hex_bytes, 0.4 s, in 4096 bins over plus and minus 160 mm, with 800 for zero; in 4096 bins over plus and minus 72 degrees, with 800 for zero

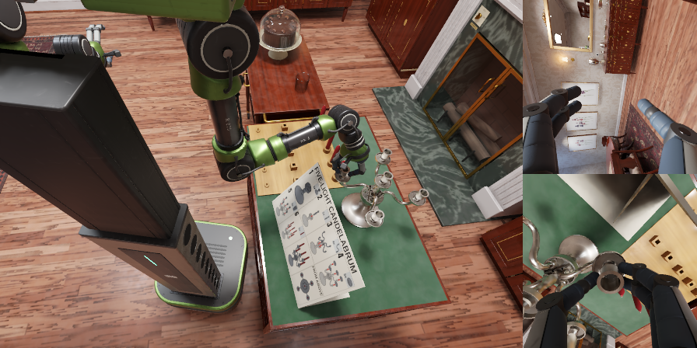R 320 799 519, 2 100 -1, -85 2 53, 24, tips 0 -22 144, 12 20 146, -12 18 146. L -560 585 925, -12 18 98, 2 98 -18, 80, tips 0 49 146, 12 -48 147, -12 -48 147. Base. Camera 1817, 2 85 53, 100 -2 0

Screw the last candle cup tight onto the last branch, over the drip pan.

8057FC8007FA7FE983F6080092877F80070B79C80070C7A28008008008008008005DB800800800800800800800800800800800800
